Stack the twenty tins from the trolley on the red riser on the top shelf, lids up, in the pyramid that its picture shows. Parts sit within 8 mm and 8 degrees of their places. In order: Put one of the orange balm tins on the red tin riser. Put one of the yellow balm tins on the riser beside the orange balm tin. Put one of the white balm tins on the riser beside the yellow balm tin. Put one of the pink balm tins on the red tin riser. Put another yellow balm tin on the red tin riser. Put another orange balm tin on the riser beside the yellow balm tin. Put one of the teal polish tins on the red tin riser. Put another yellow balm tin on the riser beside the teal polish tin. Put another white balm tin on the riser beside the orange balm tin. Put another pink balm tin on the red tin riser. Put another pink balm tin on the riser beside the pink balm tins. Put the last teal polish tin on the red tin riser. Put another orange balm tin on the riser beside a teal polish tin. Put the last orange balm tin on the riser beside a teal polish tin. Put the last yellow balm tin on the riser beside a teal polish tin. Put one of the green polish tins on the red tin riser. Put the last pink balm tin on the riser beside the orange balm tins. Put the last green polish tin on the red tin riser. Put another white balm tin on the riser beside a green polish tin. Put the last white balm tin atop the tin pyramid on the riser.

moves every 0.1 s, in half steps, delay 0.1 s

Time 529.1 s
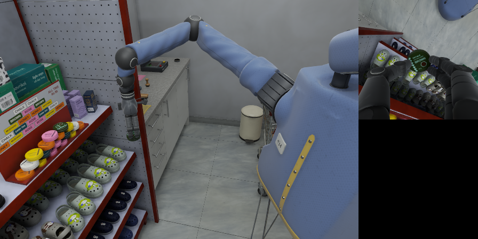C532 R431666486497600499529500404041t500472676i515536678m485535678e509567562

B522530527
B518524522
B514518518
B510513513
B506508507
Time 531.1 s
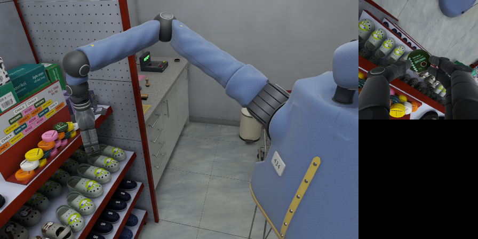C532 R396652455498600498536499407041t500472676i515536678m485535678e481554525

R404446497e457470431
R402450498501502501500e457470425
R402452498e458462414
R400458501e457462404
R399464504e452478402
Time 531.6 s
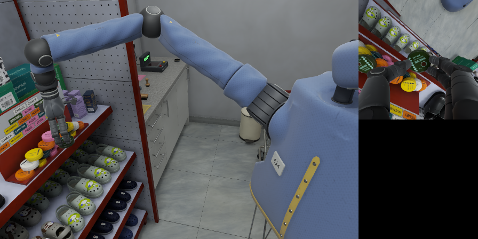C532 R372641456499600498535499407041t500472676i515536678m485535678e472546508

R401478508e447502405
R406492511
R420504511503502503500
R436514511
R459520508
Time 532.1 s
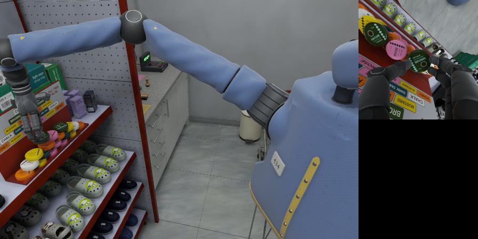C532 R345639459499600498535499406041t500472676i515536678m485535678e456547481

R477520505
R491512503
hold
hold
R506498497500498503500
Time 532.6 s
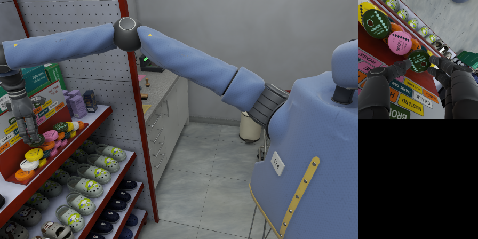C532 R341643460498600499535500406041t500472676i515536678m485535678e454550478

hold
hold
hold
R504504499501502499500
R506514500
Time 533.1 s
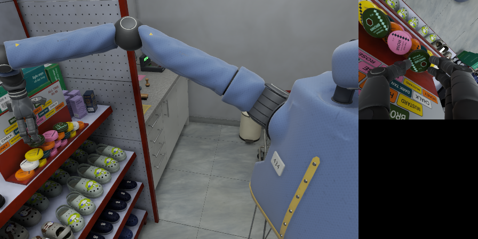C532 R342643460497600499535500406041t500472676i515536678m485535678e454550479

R504522499
R503522500
R504518499
R506512497
R506504497
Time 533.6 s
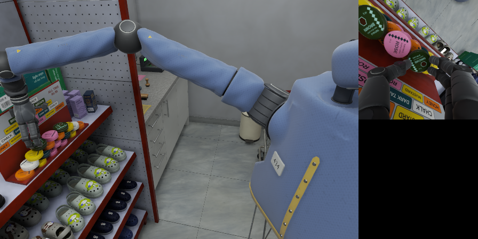C532 R341649460498600499535500406041t500472676i515536678m485535678e453552480

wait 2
Rt500510497m500492498
R504494499t500505498i500495499m500494499
Rt500496500i500499500m500499500
R504492499t500489500i500502500m500502500
Rt500488500i500503500m500504500
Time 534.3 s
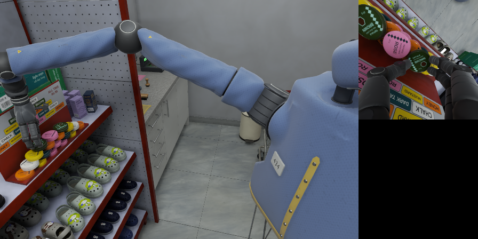C532 R342649460498600499535500406042t500470676i515535678m485534678e453553480

Rt500492500
R504496499m500502500
hold
hold
R504480499
R507460496
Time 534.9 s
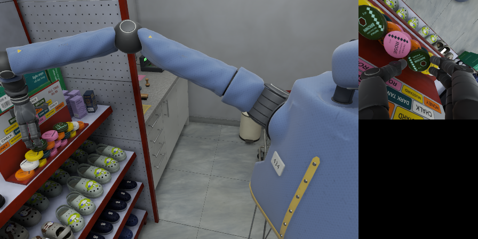C532 R342649460498600499535500406055t500460676i515538678m485538678e453552480

R519442494e506476483
R537434490
R568440485499502501500
R597458481
R614488484498500504500
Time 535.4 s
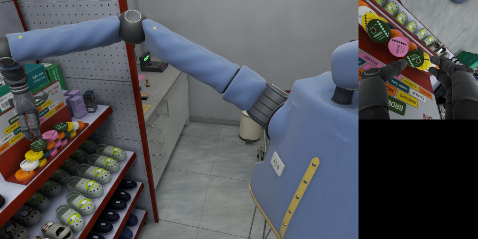C532 R349636458497600499534500406055t500460676i515538678m485538678e460544485

R618514486498500504500e560504608
R618536491496500504500e556520607
R613548493496500504500e552536602
R610556498496500504500e549546597
R608560501496500504500e546554591
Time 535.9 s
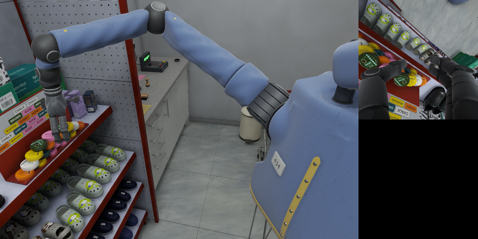C532 R381642455490599498534501406055t500460676i515538678m485538678e481547519

R609564502496500504500e547556585
R606564505497500503500e545558578
R600562505497500503500e543558569
R589558505496500501500e540554561
R573548503496500501500
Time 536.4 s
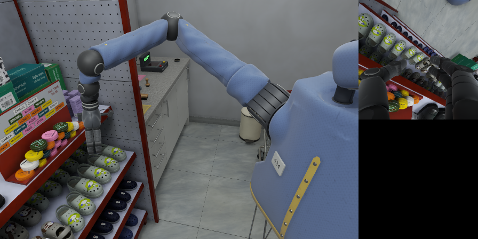C532 R407658455485599496534501406055t500460676i515538678m485538678e494560539

R559538502
R533520500
hold
hold
hold
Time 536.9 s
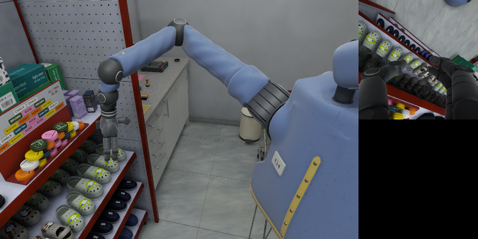C532 R417666456484599494534500406055t500460676i515538678m485538678e497565543

R504496499
B498498497
B493493490
B487488483
B482483475
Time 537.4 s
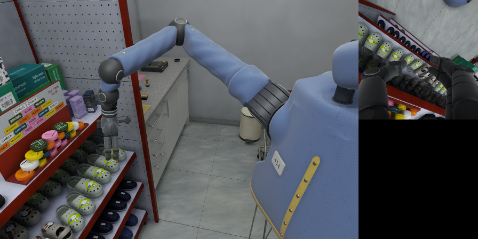C532 R418666459485599495533500406055t500460676i515538678m485538678e500565546

B477479468
B472474461
R503496497 B467470455
B464468450
B460465445
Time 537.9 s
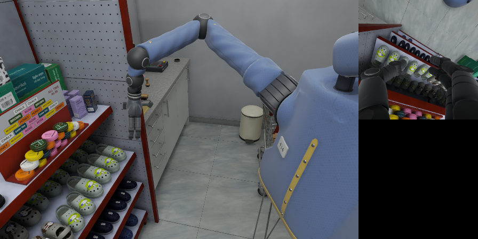C532 R444666503484599497519500402055t500460676i515538678m485538678e543566581

B457462440
B454459437
B452458434
B449456432
B449456431
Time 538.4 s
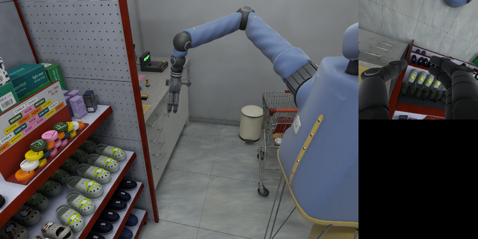C532 R495666562483599500496500400055t500460676i515538678m485538678e611565616

B450457431
B451458433
B451458434
B454460438
B457462441
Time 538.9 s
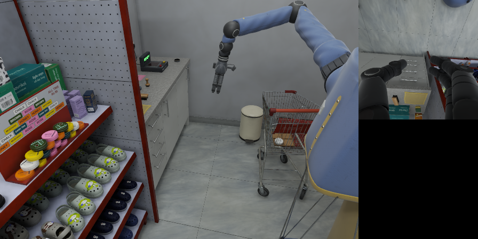C532 R558666607484599504474500404055t500460676i515538678m485538678e674565633

B459464444
B463467449
B468471455
B472475461
B477479468
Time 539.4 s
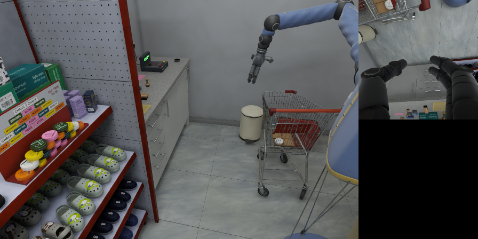C532 R620665635485599507455499411055t500460676i515538678m485538678e738565637

B482483475
B487488482
B492493489
hold
hold
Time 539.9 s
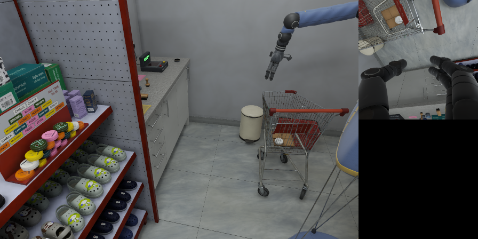C532 R649666643485599508447500415055t500460676i515538678m485538678e766565634

hold
hold
hold
hold
hold
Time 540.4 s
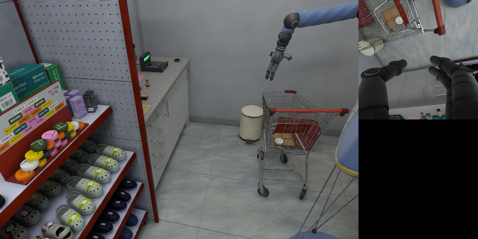C532 R648666643486599508447500415055t500460676i515538678m485538678e767565634

hold
R517516509501494499500t500497500i500503500m500503500
R539536524501486499500t500489500i500512500m500512500
R558554536503478497500t500489500
R566564542503474497500e558578501
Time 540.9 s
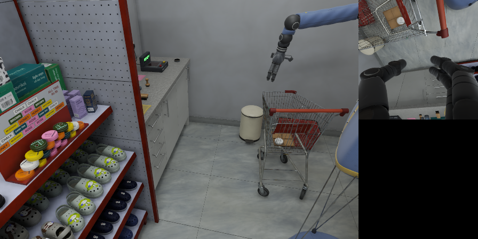C532 R652670645486599508452500412062t500457676i515541678m485541678e770569634

R572574545504468496500e558582498
R572578548504464496500
R573580549506460495500
R573582549506458495500
R572584548506456495500
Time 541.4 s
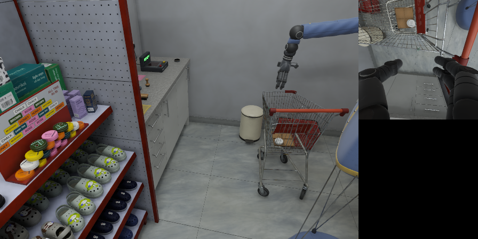C532 R673692659488599506485504401078t500449676i515549678m485550678e788591632

R572586548504454493500
R569588548504452493500
R566590548506452495500e522530491
R564592545504452496500e516522493
R559594543504452496500e504514499
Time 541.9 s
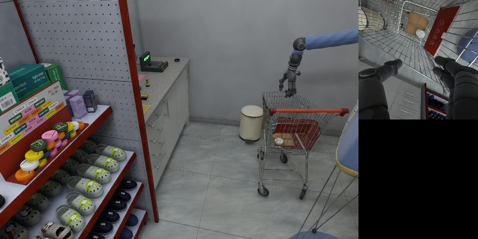C532 R690715670491599504524506403078t500449676i515549678m485550678e795599629

R552598541504452496500e487508507
R544602538504452496500e474502513
R534604531504454496500
R525604526504456496500
R516602520503460497500
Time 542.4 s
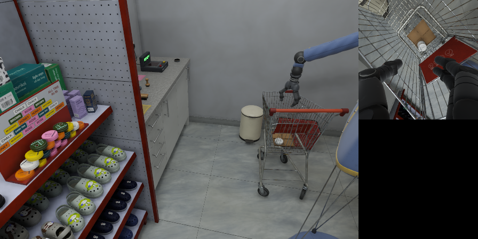C532 R704745682494600502567505426078t500449676i515549678m485550678e787601633

R508602514501462499500
R501604507503462500500
R496606498503464500500
R491610487501466499500
R484610471501466499500
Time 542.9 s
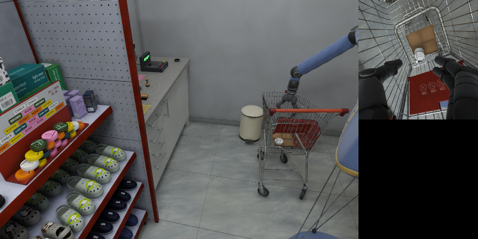C532 R706775685496600500588504453078t500449676i515550678m485550678e766607641

R480610458503470500500
R478610450501480501500
R478604447501490501500
R480594453501496501500
R486584464
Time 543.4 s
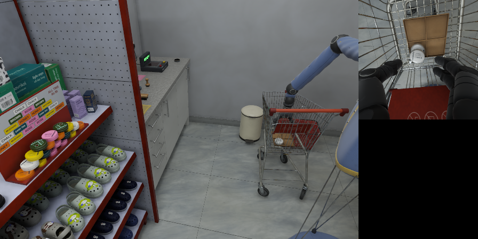C532 R702802676497600500596503471078t500449676i515550678m485550678e750620644

R489566480e466564493
R495544491e485554492
R499518496e497532494
R500502497
hold
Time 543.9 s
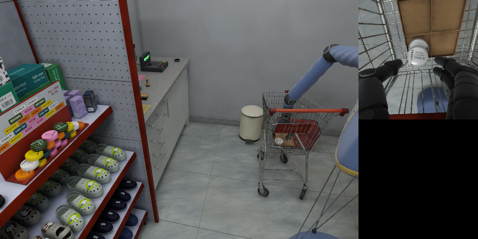C532 R699818672497600500596503471078t500449676i515550678m485550678e744633643

hold
hold
hold
R501494501
R503494503
hold
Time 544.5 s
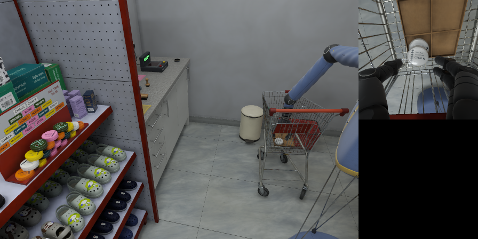C532 R700818672496600500596504471078t500449676i515550678m485550678e744633643

hold
hold
R497510497e493526496
R496526498e495544491
R496534501e493556490
R497534503e499552487
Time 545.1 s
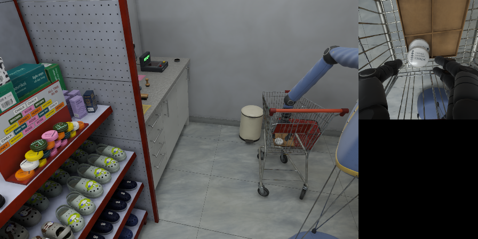C532 R699822672497600500596503471078t500449676i515550678m485550678e744639641

R499528501e498546489
R501520501e495536491
R500508500
hold
hold
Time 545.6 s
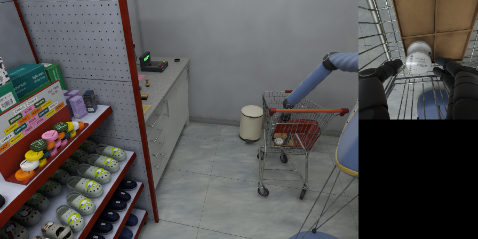C532 R699828673496600500596503471078t500449676i515550678m485550678e744645640

hold
Rt500505500i500496500m500496500
Ri500495500m500495500
Rt500505500m500495500
Rt500505500i500495500m500495500
Rt500505500i500495500m500495500
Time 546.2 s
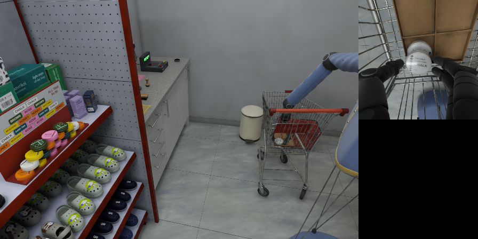C532 R699828673496600500596503471070t500453676i515546678m485546678e744645640

Ri500495500m500495500
Rt500505500i500495500m500495500
Rt500500501i500500501m500499500
Rt500504500i500497500m500497500
Rt500509498i500494499m500494499
R500494497t500513497i500491498m500491498
R500480494e514502498
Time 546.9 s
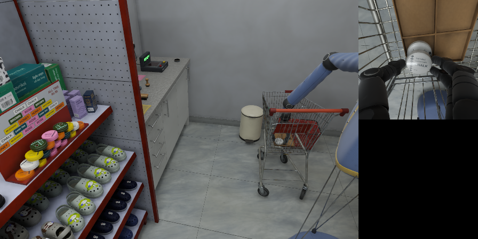C532 R699828673496600500596503471061t500458676i515541678m485541678e744645640

R500460492t500512498i500490498m500490498e534492498
R502436490
R502418493
R507400510
R513390529499502499500
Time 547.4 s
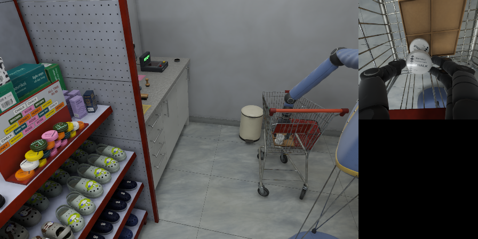C532 R699813672496600501596504471060t500459676i515541678m485540678e754638640

R520388545499506499500
R521386552500510500500
R521382549499518501500
R519382537499528501500e551454490
R513376523499534501500
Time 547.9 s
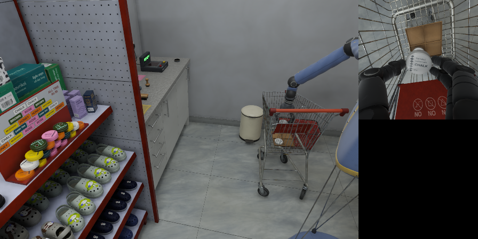C532 R705781684495600501591505458060t500459676i515541678m485540678e775620638

R505374506500536503500
R500374492500538503500
R495372483497542503500
R487376477497542503500
R478376471497544503500
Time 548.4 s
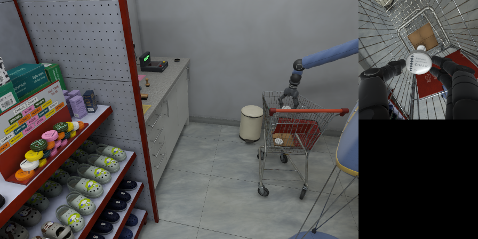C532 R705751683493600503573507432060t500459676i515541678m485540678e790612632

R466382463496546504500
R459388459496546504500
R449390454496546504500
R441394451496546504500
R437400450496546504500
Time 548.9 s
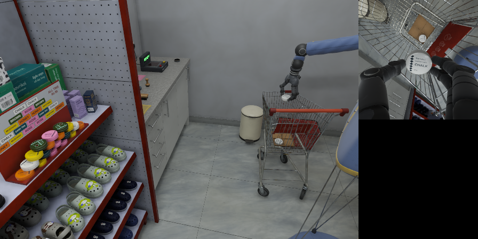C532 R693718673490599505535508407060t500459676i515541678m485540678e798608628

R435404448496544504500
R442420453496538504500
R449434460496532504500
R454442466494528503500
R449434460494530503500
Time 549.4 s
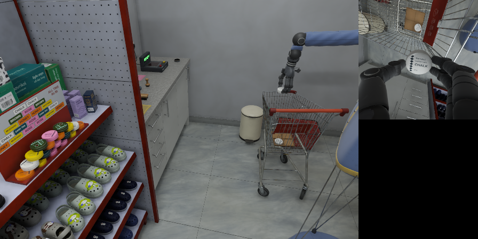C532 R679699663488599506501506400060t500459676i515541678m485540678e792605631

R435420451496536504500e457460515
R434422450496534504500
R432416448497534506500
R434416450497532506500e449448515
R439428453497528503500e450444514
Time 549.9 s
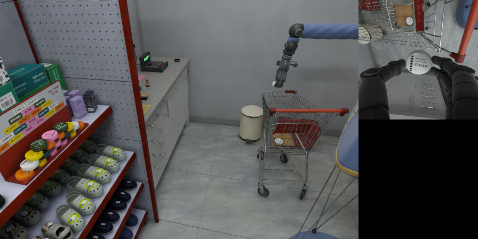C532 R664682653486599507475504403060t500459676i515541678m485540678e783599635

R441432454496528504500e449440510
R441434454496524504500e449438507
R450442461497518503500e456440503
R468462475499510501500e472454499
R488484487499504501500
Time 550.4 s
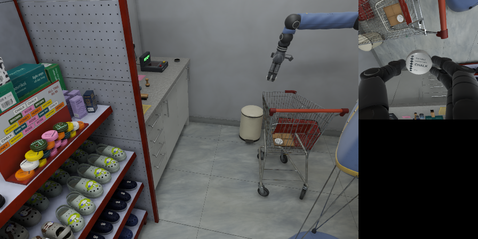C532 R649666643485598508455501411060t500459676i515541678m485540678e769582638

hold
hold
hold
hold
hold
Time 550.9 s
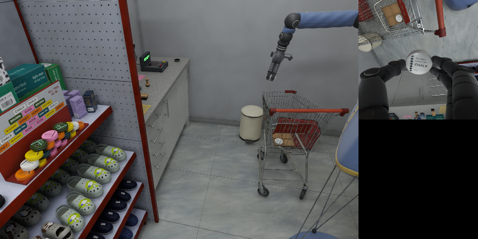C532 R649666643484598508454500411060t500459676i515541678m485540678e768579637

R499496493
hold
hold
hold
B502502503
B507506511
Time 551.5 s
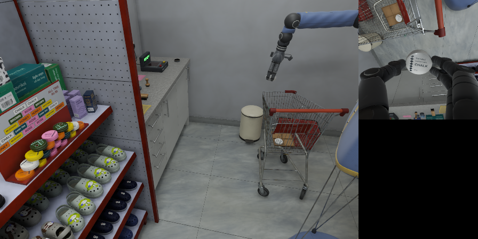C532 R648666642484598508455500411060t500459676i515541678m485540678e767579638

B513511522
B519516532
B525522543
B530527552
B535531560
